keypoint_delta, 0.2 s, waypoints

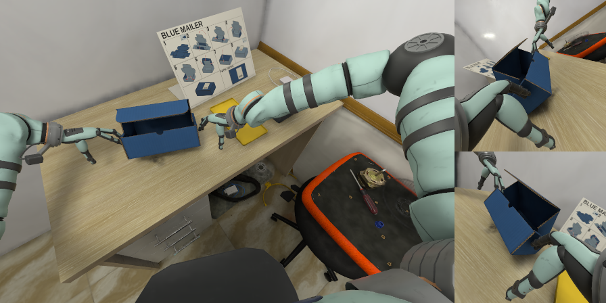R -40 472 378, -27 95 -15, -70 -8 71, 81, tips 13 -10 103, 16 89 104, 3 90 105. L -355 476 320, 30 95 -5, -72 19 -67, 81, tips 13 11 103, 17 -85 105, 4 -90 105. Base. Head -12 47. Camera 572, 3 83 56, 100 -3 0

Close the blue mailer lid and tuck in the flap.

R492490516504493486502503486i505506498m500500500 L497490519503495484503500485t500500500i502489495m499500501 B500500500
